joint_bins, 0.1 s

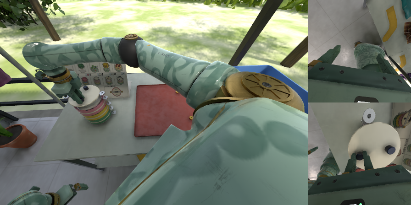R joints 95 10 -92 58 124 -105 33, 586 -72 1010, 1 1 -100, 74 -67 0, 21. L joints 2 6 -9 112 56 -135 61, 343 218 769, 0 0 -100, 0 -100 0, 110. Torso joints 356. Base. Head -50 52. Camera 109 -58 1386, 40 -47 -78, -76 -65 0

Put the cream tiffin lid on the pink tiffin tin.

127 127 128 127 127 129 127 29 128 128 128 128 128 128 128 255 128 128 128 128 128 128
